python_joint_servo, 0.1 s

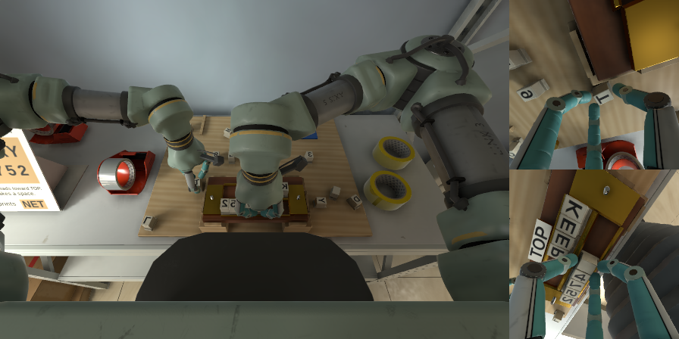R joints 94 12 -92 133 -122 106 89, 298 -9 995, 2 -1 -100, -100 3 -2, 26, tips 0 -36 147, 12 7 146, -10 7 146. L joints 95 40 -107 119 -121 90 -117, 424 167 933, 0 -1 -100, -98 -17 0, 28, tips 0 40 147, 11 -7 147, -12 -7 147. Torso joints 398. Base. Head 0 54. Camera 99 1 1423, 58 0 -81, 0 -100 0
right.servo_j([1.646, 0.207, -1.603, 2.313, -2.133, 1.848, 1.554])
right.gripper.move(0.026)
right.move_thumb(0.000, -0.036, 0.147)
right.move_index(0.012, 0.007, 0.146)
right.move_middle(-0.010, 0.007, 0.146)
left.servo_j([1.655, 0.691, -1.865, 2.082, -2.107, 1.578, -2.042])
left.gripper.move(0.028)
left.move_thumb(0.000, 0.040, 0.147)
left.move_index(0.011, -0.007, 0.147)
left.move_middle(-0.012, -0.007, 0.147)
torso.move(0.398)
base.move(0.000, 0.000, 0.000)
head.move(0.000, 0.944)

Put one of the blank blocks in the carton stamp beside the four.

right.servo_j([1.646, 0.207, -1.604, 2.312, -2.132, 1.848, 1.553])
right.gripper.move(0.038)
right.move_thumb(0.000, -0.041, 0.147)
right.move_index(0.017, 0.009, 0.145)
right.move_middle(-0.018, 0.011, 0.146)
left.servo_j([1.655, 0.690, -1.865, 2.081, -2.106, 1.578, -2.043])
